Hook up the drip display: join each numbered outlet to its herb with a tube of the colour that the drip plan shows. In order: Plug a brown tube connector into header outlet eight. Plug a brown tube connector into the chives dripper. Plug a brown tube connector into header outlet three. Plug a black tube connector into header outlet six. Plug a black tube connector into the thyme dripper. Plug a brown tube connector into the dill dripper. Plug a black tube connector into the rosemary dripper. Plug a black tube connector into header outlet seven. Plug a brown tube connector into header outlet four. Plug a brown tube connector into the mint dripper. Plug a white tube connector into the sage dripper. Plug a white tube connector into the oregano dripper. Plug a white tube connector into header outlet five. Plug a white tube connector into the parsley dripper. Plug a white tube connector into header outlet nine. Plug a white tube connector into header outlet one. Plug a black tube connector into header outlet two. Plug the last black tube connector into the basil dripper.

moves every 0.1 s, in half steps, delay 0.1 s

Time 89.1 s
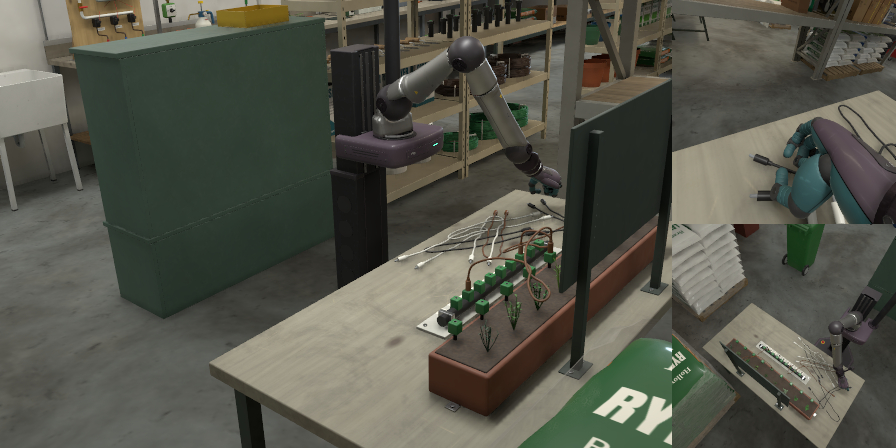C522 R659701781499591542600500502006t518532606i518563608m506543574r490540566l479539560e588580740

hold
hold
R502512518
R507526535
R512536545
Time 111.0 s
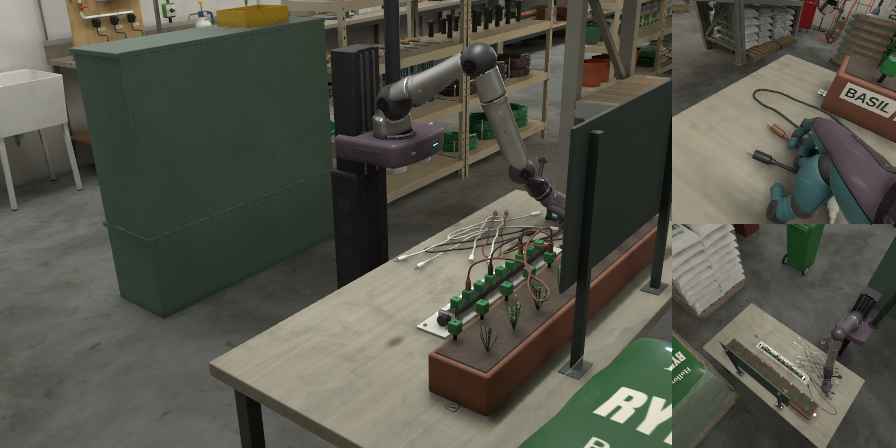C522 R668711746522591536585500448033t516514609i515580610m506544574r490540566l479539559e597585744

R482448504t500504497i501495497
R475448506t502512497i502489497
R475454508i502489498e477458514
R481470506t502511499i502488499
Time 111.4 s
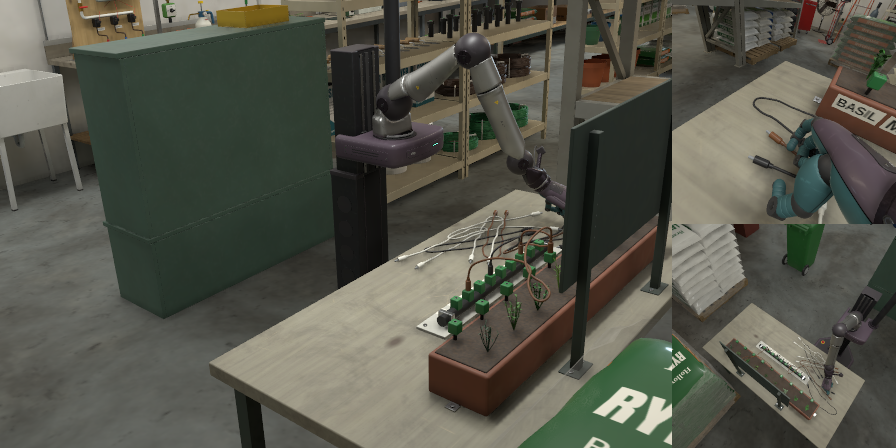C522 R666704746522591536585500447022t517521607i517573608m506544574r490540566l479539559e593579745

Ri500495500
Rt500504500i500495500
Rt500504500
Rt499498499i501495498m500500499
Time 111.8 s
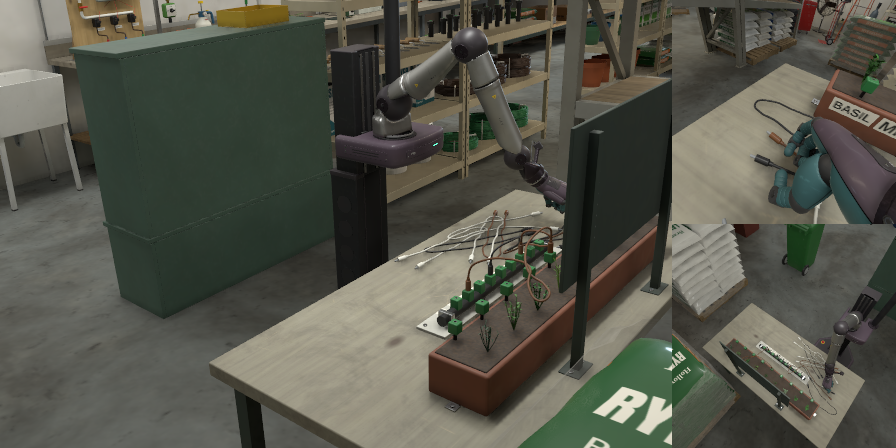C522 R664701747522591536585500448010t518529606i518564608m506544574r490540566l479539559e591576747

Rt500499500i500499500m499500500
Rt500501499i501496499
R505506506500502500500t500503501i500501501m500500501
R519520516t500503499i500497499m501500500l500500499
